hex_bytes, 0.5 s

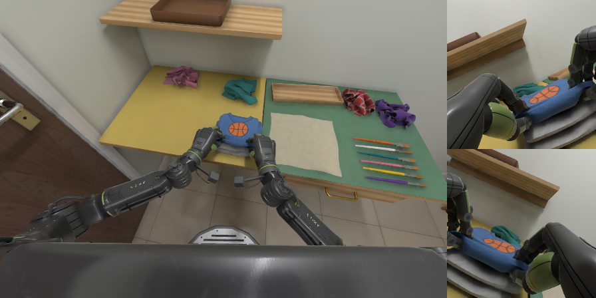R 99 517 363, -21 68 70, 10 -69 71, 4, tips 16 30 124, 23 49 125, 4 49 126, -13 47 121, -28 49 109. L -8 517 381, 46 69 55, -19 68 -71, 3, tips 15 -36 124, 21 -53 126, 4 -56 125, -12 -48 121, -28 -49 109. Base. Head 1 57. Camera 585, 0 84 54, 100 0 0

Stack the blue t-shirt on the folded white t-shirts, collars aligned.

7FC84E801800800800D847EC6F58488129578517FC9008227FF8C18037F08EF80280B7B3804800800800D487EA96485A80F6AB8457FC75381D7FD7438047EE72180F800800800800800
